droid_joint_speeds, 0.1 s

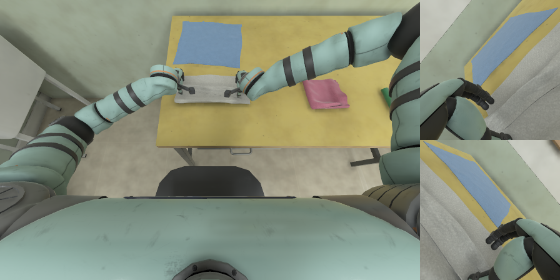R joints 96 46 -114 110 47 -70 137, 528 -121 827, 13 0 -99, 99 -1 13, 50, tips 13 8 105, 18 71 105, 4 71 105. L joints 47 38 -49 107 42 -93 92, 540 122 827, 13 0 -99, -99 0 -13, 50, tips 13 -8 104, 18 -71 105, 3 -71 105. Torso joints 229. Base. Head 0 63. Camera 127 0 1324, 32 0 -95, 0 -100 0

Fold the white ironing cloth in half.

[-0.25, -0.06, 0.04, 0.12, -0.46, -0.63, 0.51, 0.38, 0.000, 0.000, 0.000, 0.000, 0.000, 0.000, 0.000, 0.000, 0.000, -0.21, 0.04, -0.13, 0.16, -0.83, 0.34, 0.20, 0.37, 0.000, 0.000, 0.000, 0.000, 0.000, 0.000, 0.000, 0.000, 0.000, 0.003, 0.000, 0.000, 0.00, 0.00, 0.00]
